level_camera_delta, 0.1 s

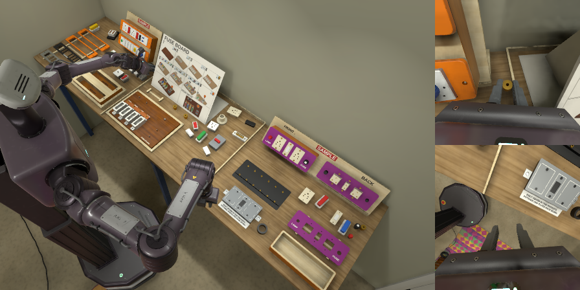R -48 1136 443, 0 100 0, 98 0 -19, 37. L -352 1239 1305, 62 65 45, 59 0 -81, 20. Base. Camera 1270, 0 85 53, 100 0 0

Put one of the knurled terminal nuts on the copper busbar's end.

R500500500500500500500 L500499500500500500480 B500500500
